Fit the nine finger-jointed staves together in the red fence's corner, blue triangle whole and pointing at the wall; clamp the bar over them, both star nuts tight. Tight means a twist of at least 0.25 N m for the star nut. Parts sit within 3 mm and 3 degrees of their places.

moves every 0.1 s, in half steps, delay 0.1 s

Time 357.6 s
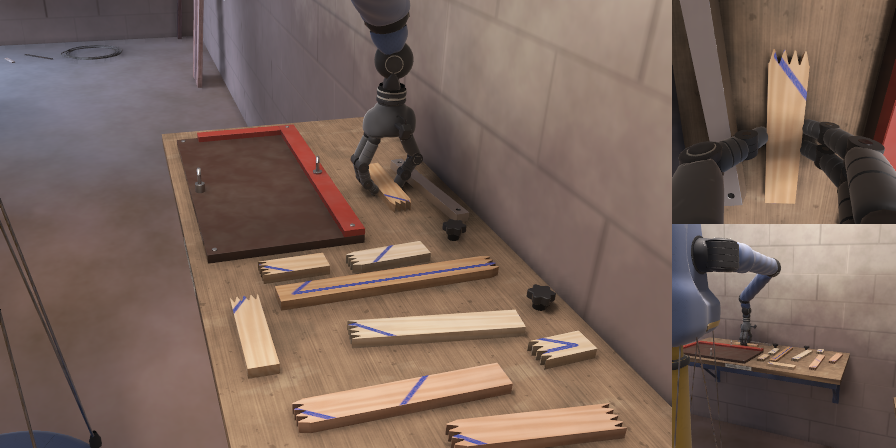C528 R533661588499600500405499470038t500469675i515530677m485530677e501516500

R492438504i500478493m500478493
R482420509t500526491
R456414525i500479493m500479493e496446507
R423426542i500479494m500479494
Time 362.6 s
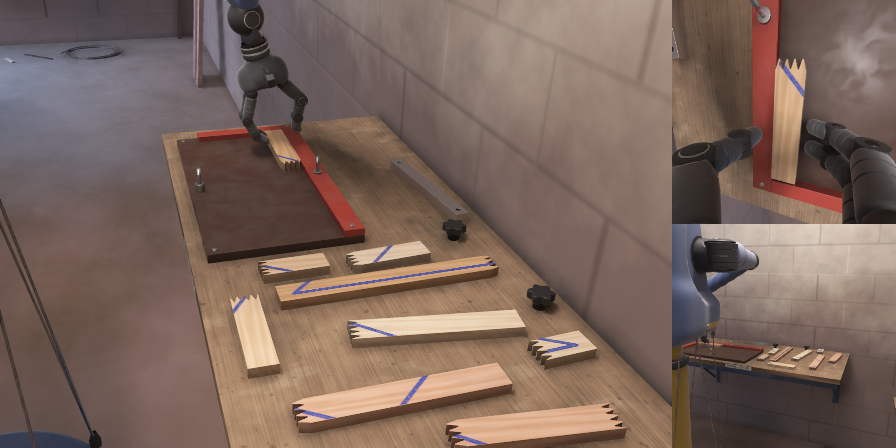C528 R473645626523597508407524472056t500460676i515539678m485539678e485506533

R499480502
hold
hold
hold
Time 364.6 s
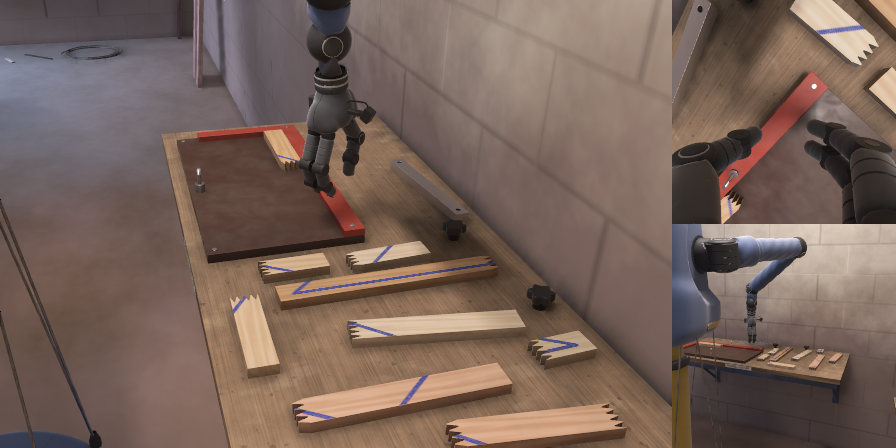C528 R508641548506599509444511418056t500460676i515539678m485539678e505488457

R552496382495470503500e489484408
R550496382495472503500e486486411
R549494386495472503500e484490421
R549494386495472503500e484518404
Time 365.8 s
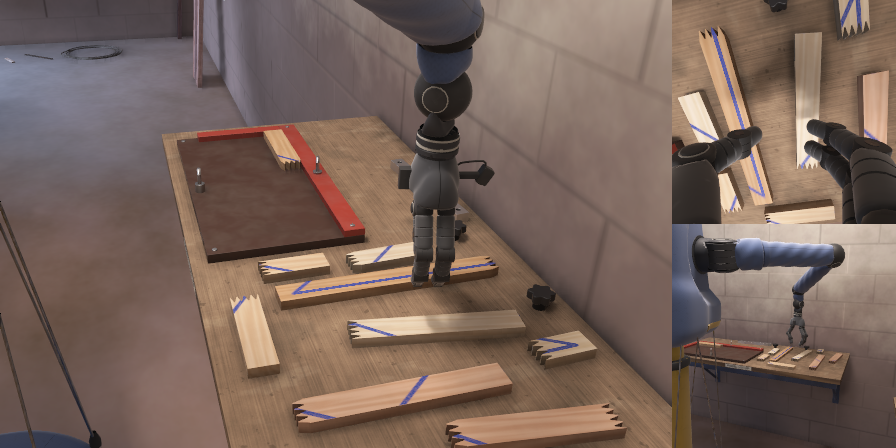C528 R542640472499600501506501400056t500460676i515539678m485539678e490503391

R518540453496488499500
R508534482
R501520498
hold
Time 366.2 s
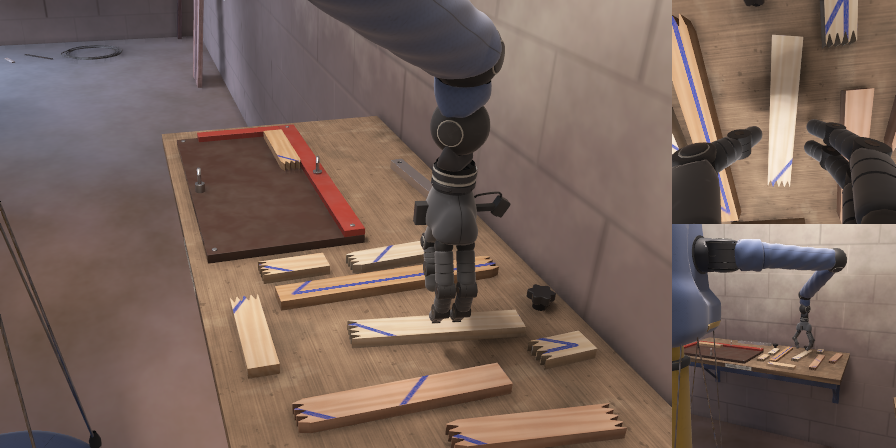C528 R546649463499600500514500401056t500460676i515539678m485539678e488509388

hold
hold
hold
hold
hold
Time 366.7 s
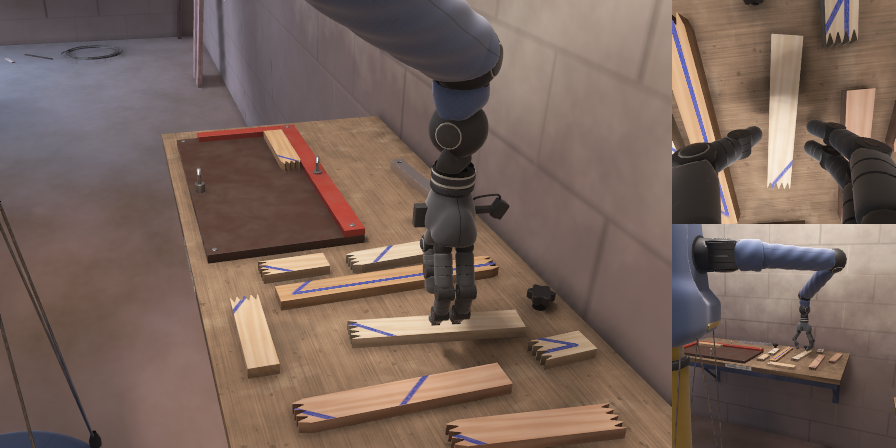C528 R546649463500600500514500401056t500460676i515539678m485539678e488509388

R497496503
hold
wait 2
R499504502
R499512504
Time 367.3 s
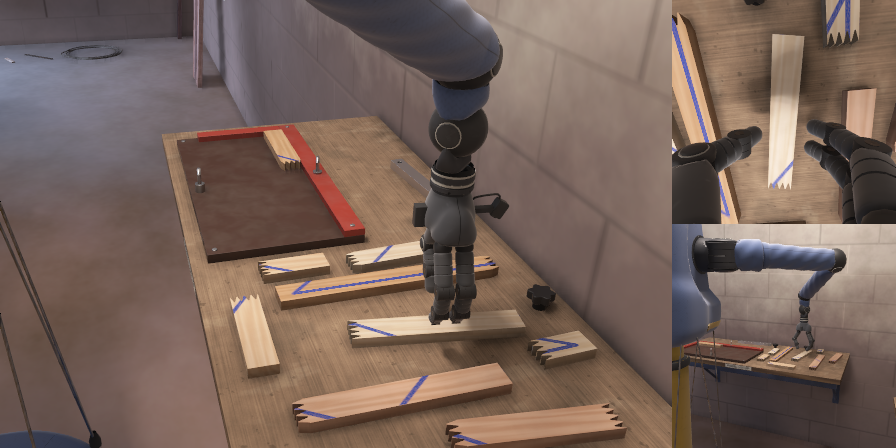C528 R546649463500600500514500401056t500460676i515539678m485539678e488509388

R499522504498500499500
R501530504
R499534502
R498530499
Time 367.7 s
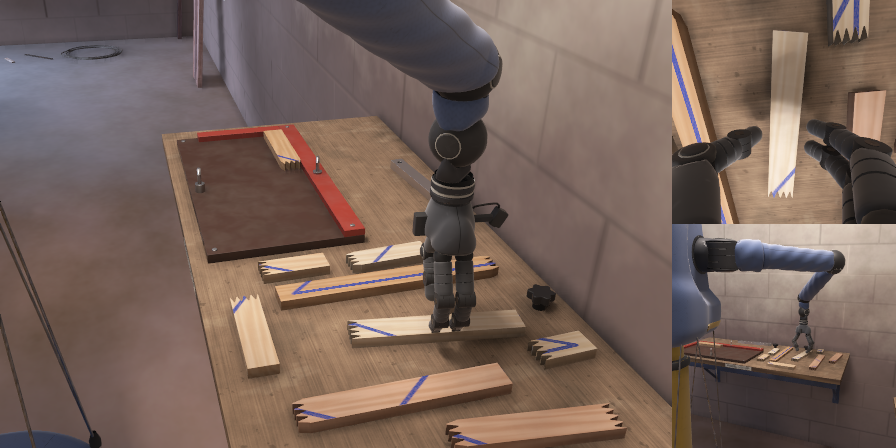C528 R546654464500600499514499401056t500460676i515539678m485539678e489512391

R497522501
R497516501
R497508501
hold
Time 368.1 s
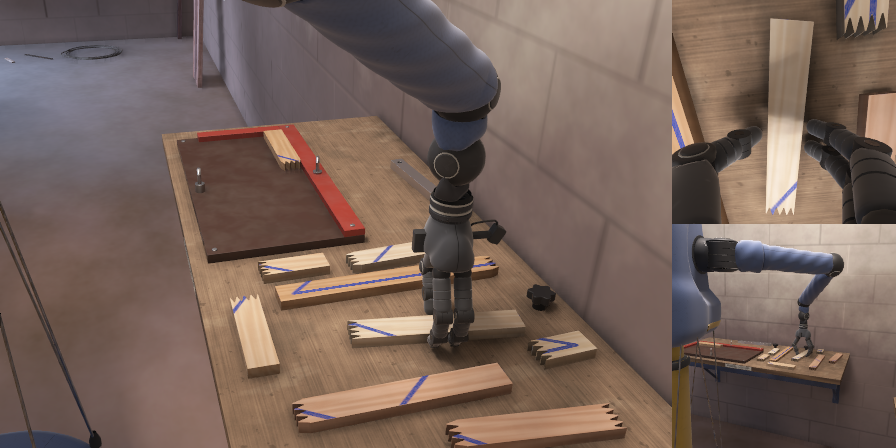C528 R546660464500600499514499401056t500460676i515539678m485539678e490515392

hold
hold
Rt500503501i500496500m500496500
Rt500511501i500489500m500489500
Rt500507499i500494499m500494499
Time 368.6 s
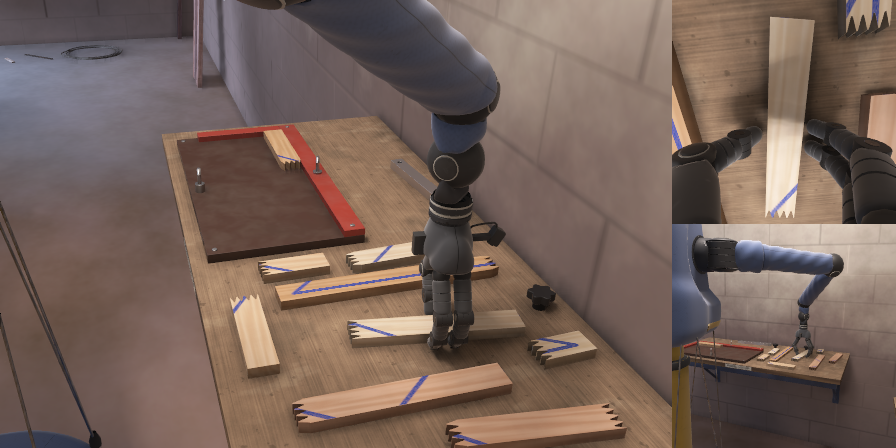C528 R546661464500600499514499401055t500460676i515538678m485538678e490515392

Rt500519495i500485497m500485497
Rt500528489i500478493m500478493
Rt500528489i500478493m500477493
R497492501t500527490i500478493
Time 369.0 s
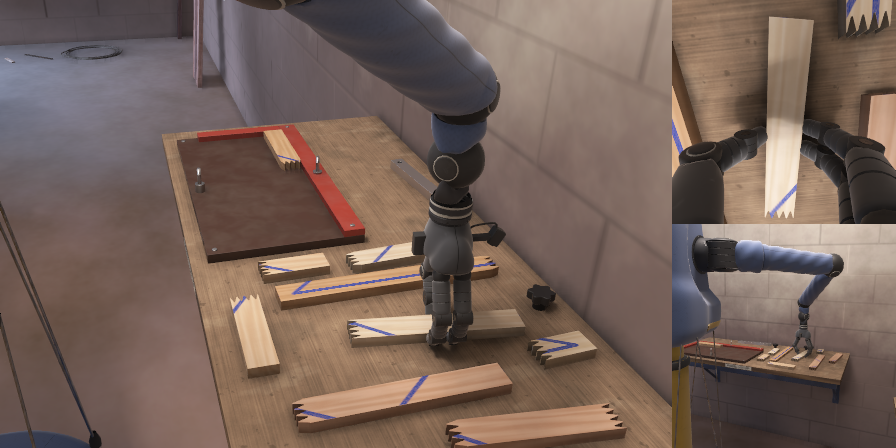C528 R546661464500600499514499401039t500469676i515530677m485531677e490515392

R497480501
R497464501t500526491i500479494
R491442508500502500500t500525491m500479494e496474492
R483428520500508500500
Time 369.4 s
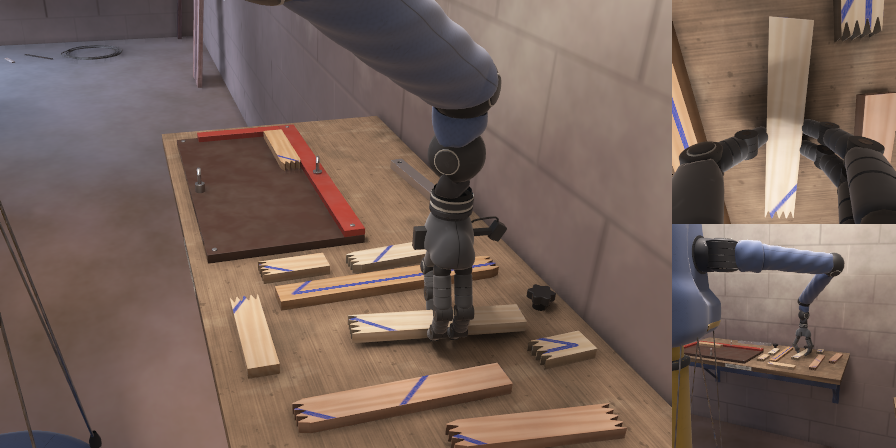C528 R546657464500600499514499401039t500469675i515530677m485530677e490514391

R468438552500520500500
R449462584500532500500
R438484604497540501500e528506554
R436494609499542502500t500524492i500480494m500480494e532506563
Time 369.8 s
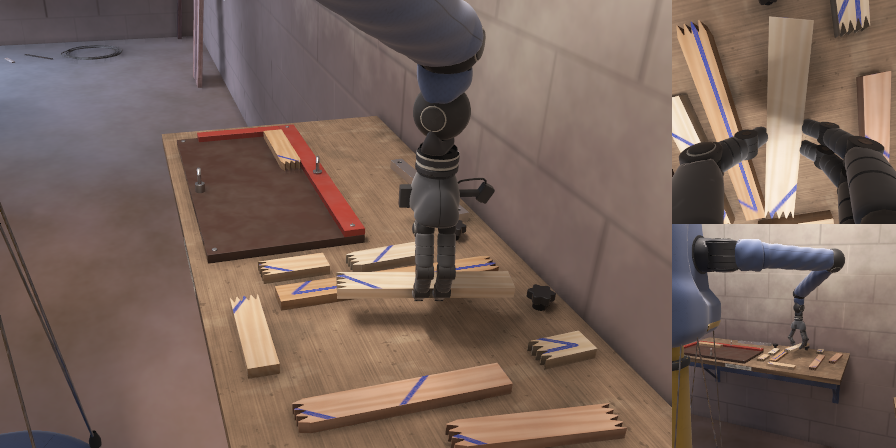C528 R540646474501600499500499400039t500469675i515530677m485530677e490509392

R437496607500542500500
R435494607500542500500
R433498606500542500500
R435496607502542501500
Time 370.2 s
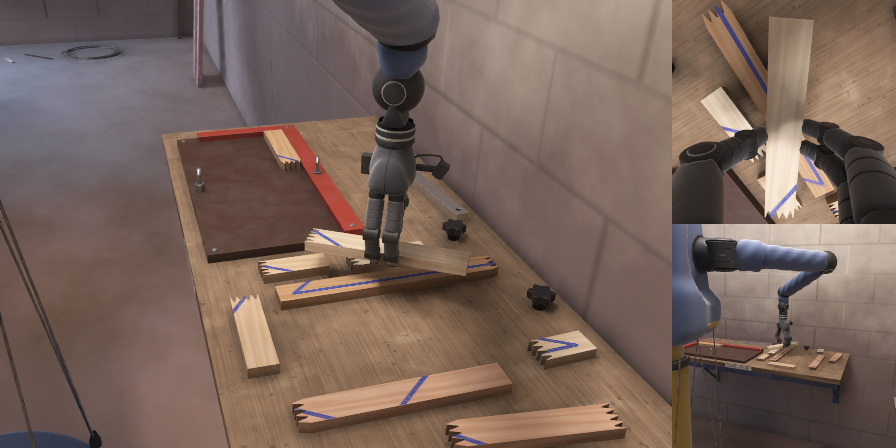C528 R526645497500600499468499405039t500469676i515530677m485530677e497511406

R435498607502542501500
R434496609500542500500
R434498609500542500500e525510597
R437496607502542501500e521506596
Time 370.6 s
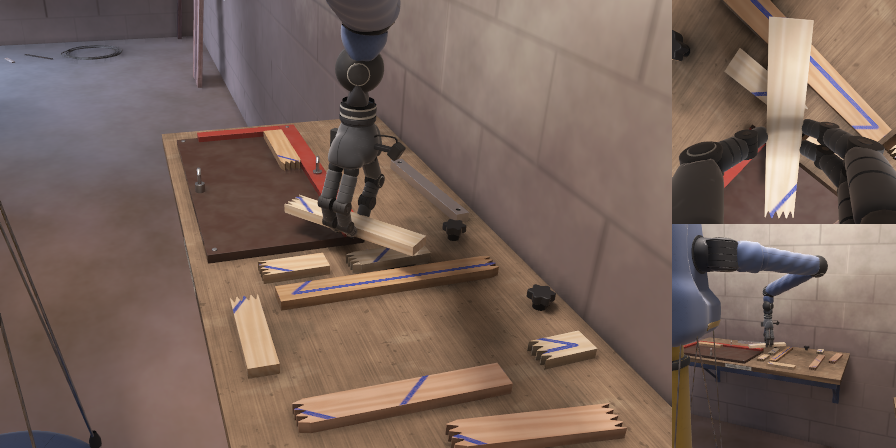C528 R513645520500600499440499420039t500469676i515530677m485530677e502516423

R435496607502542501500
R434496604500542500500
R435496605500542500500t500523492i500481494m500481494
R438498604500540500500
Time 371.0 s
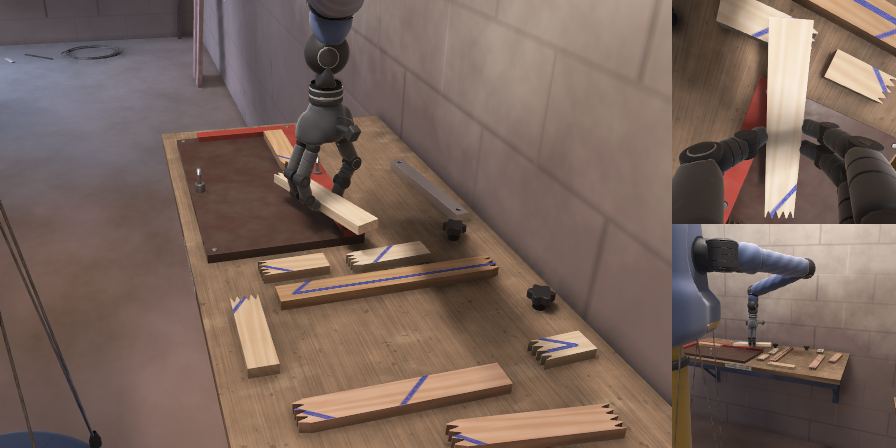C528 R499645543499600499418499443039t500469676i515530677m485530677e506519444

R445500589502534501500e501520587
R455504571502528501500e499498578
R472510547502520501500e499484561
R483516526500510500500e498494537
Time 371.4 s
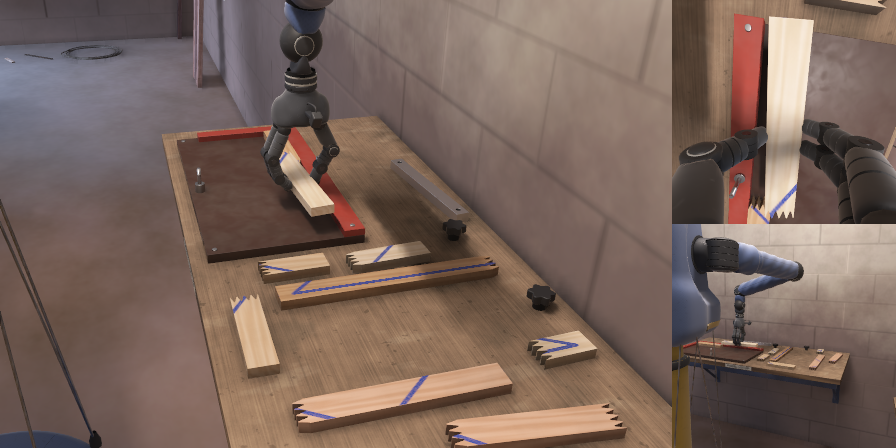C528 R488646562499600500406499466039t500469676i515530677m485530677e507521464

R491510509
hold
R498496499502500501500
hold
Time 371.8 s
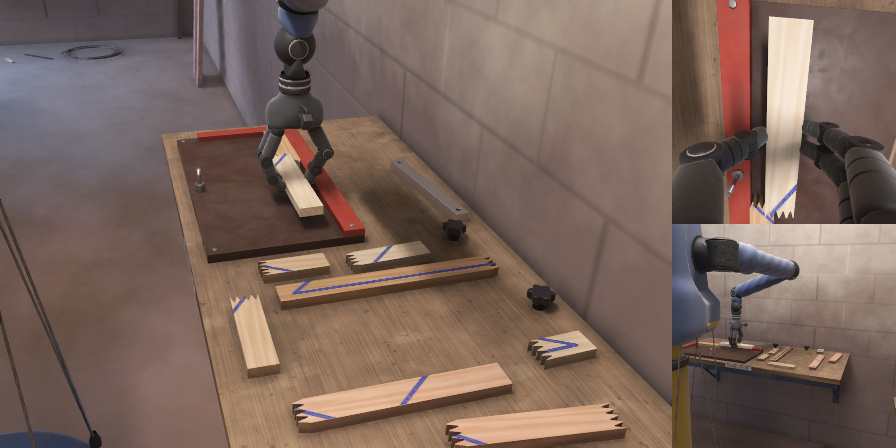C528 R486649566499600500405499470039t500469676i515530677m485530677e506520469

R497498501
R497506501500502500500
R498514499
R499520497
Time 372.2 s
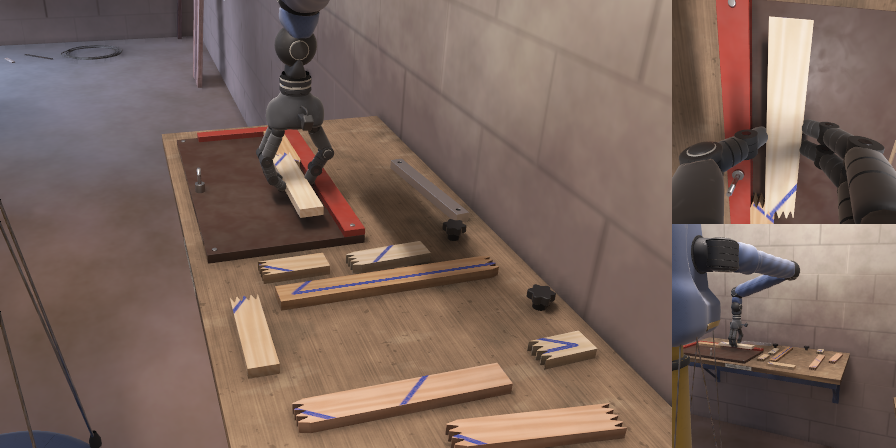C528 R486649566498600500404498471039t500469676i515530677m485530677e506521468

R498522499
R497520501
R497516501
hold
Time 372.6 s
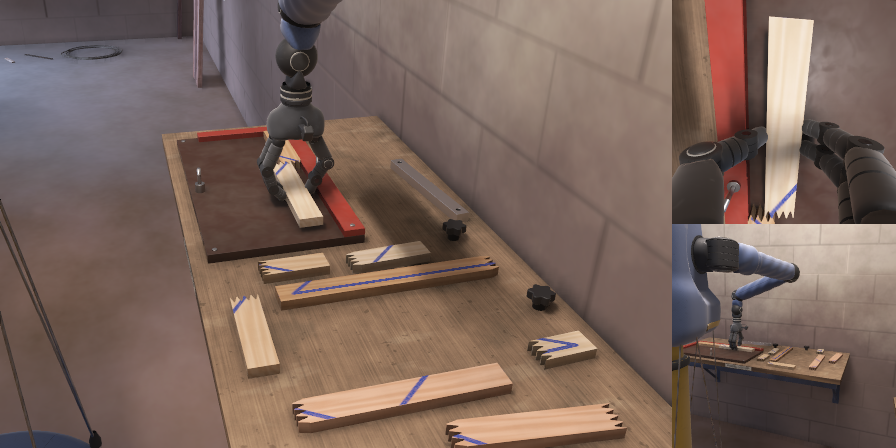C528 R486654565498600500404498471039t500469676i515530677m485530677e506524469

hold
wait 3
R496498499
hold
hold
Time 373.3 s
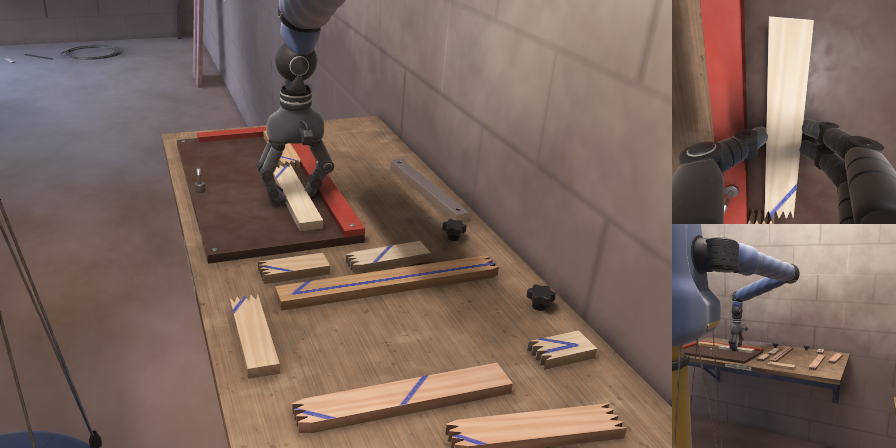C528 R486656565498600500404498471039t500469676i515530677m485530677e506525469

hold
Rt500512497i500490498m500490498
R497496501t500499500i500499500m500499500
Rt500499500i500501500m500501500
R497494501501500496500t500498500i500503500m500503500
R499490502503500484500t500498500i500504500m500504500
R500486500508500471500t500494500i500506500m500506500
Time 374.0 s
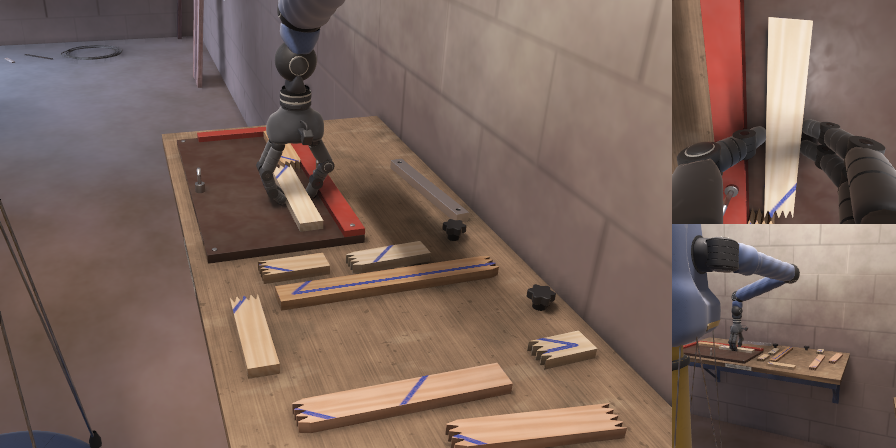C528 R486655565501600501404501471044t500466676i515533678m485533678e506524468

R503486503510500465500i500505500m500505500
R507486504510500465500i500504500
R518490508505500479500m500502500
R528496510e502492501
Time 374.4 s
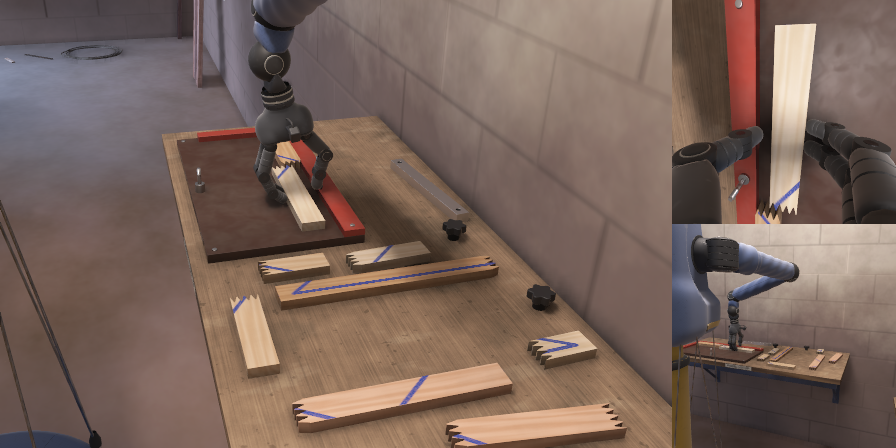C528 R488653566521597507407522472055t500461676i515538678m485538678e506523470

R530498510501500498500
R525498508
R515496505
R508496503
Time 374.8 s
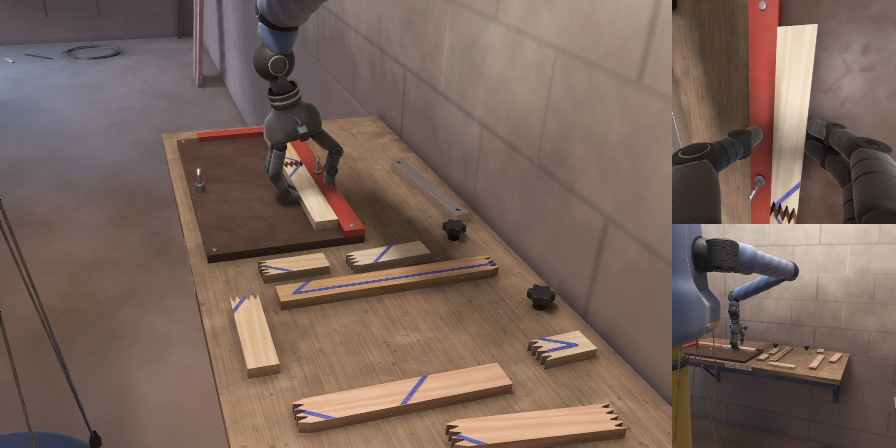C528 R494653568525597508407526472057t500460676i515539678m485540678e506522470

R493496489t500499501m500497500
R484498472i500496500
R496498437
R515496410i500499500
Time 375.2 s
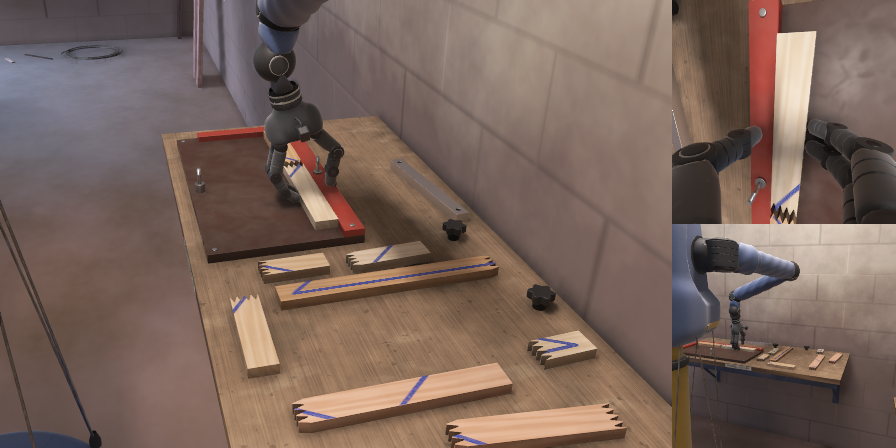C528 R494653565525597508407526472058t500459677i515540678m485540678e506522467

R526496397e500490386
R529498396e494492384
R528498398e490490385
R530498403
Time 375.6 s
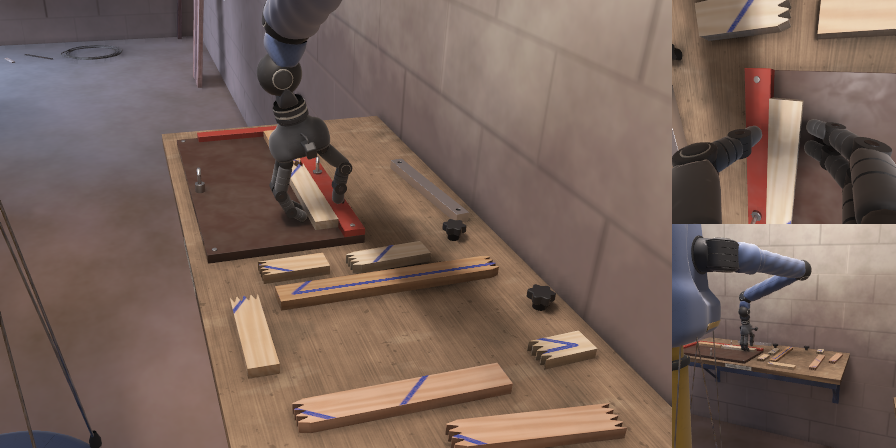C528 R499653544525596508408526472057t500459677i515539678m485539678e506520445

R534498429
R537498458
R540496492
R542496514
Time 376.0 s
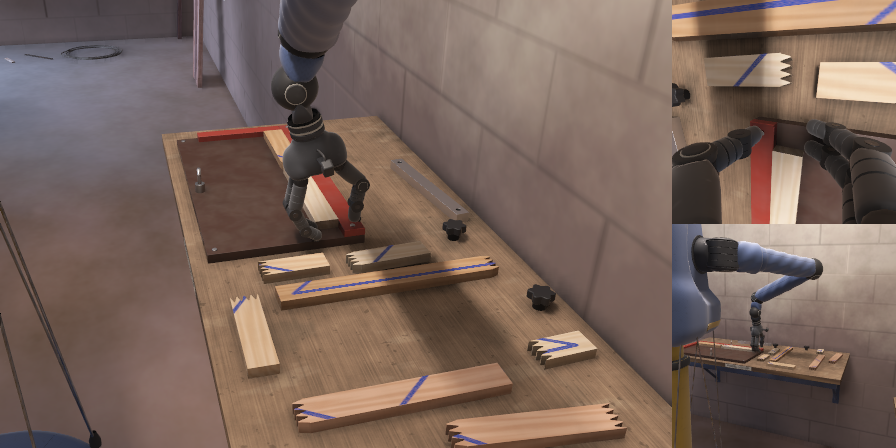C528 R507653528525597508408526472057t500459677i515539678m485539678e503519427

R525496527
R506498534
R492496535e508498534
R489496532
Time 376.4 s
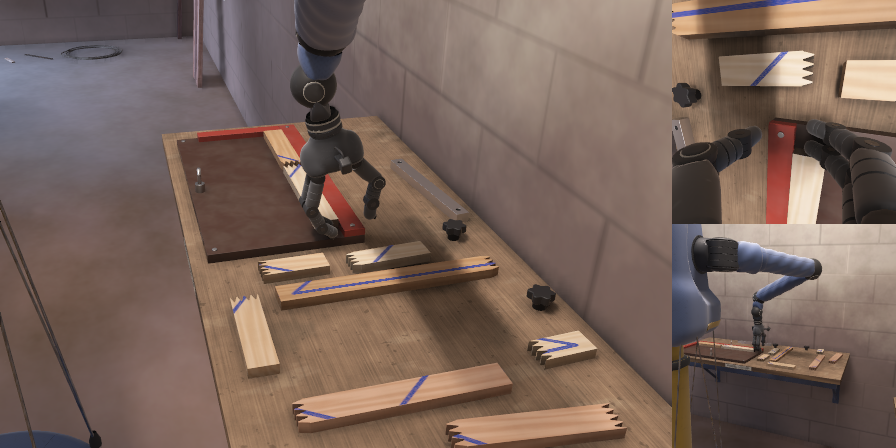C528 R512653533525597508407526472057t500459677i515539678m485539678e504519431

R490496528
R492498525
R494496519
R495496515m500501500
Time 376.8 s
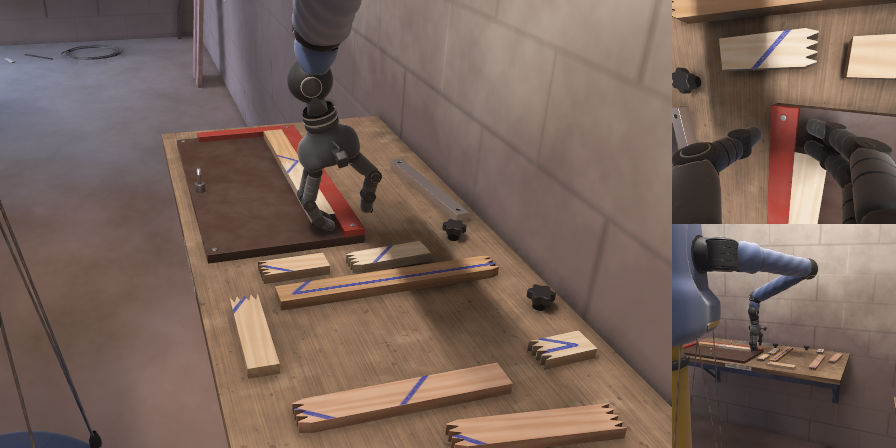C528 R511653539525597508408526472057t500459677i515539678m485539678e505519437

R497498509
R499496504
R503492492
R504486480
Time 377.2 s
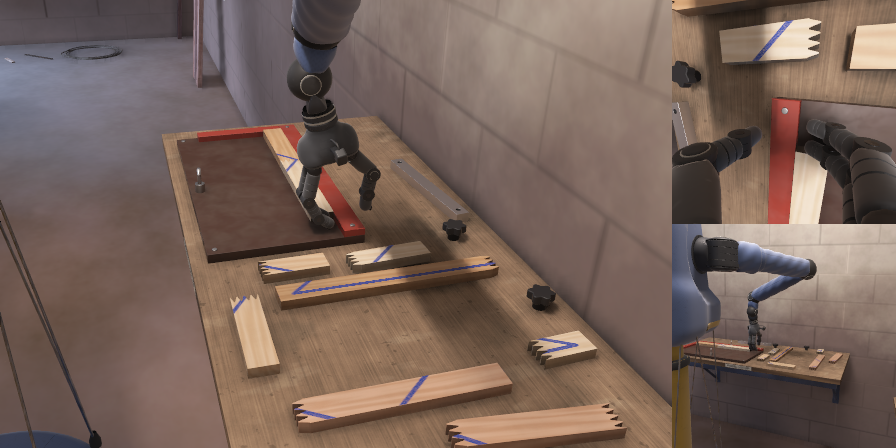C528 R511652541525597508408526472057t500459677i515539678m485540678e505519439

R503468480499500502500m500499500
R497450489499500504500
R495450496498500506500
R496462499497500508500
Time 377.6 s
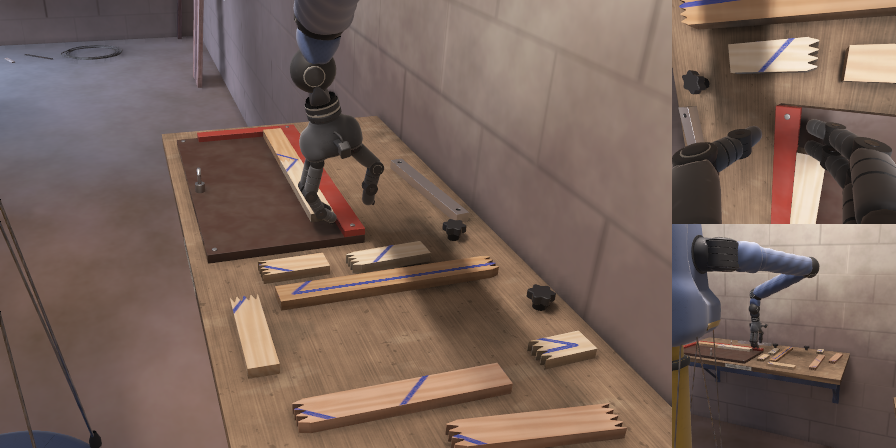C528 R512647537524597508407525472057t500459677i515539678m485539678e505515435

R496480501e500486500
hold
hold
hold
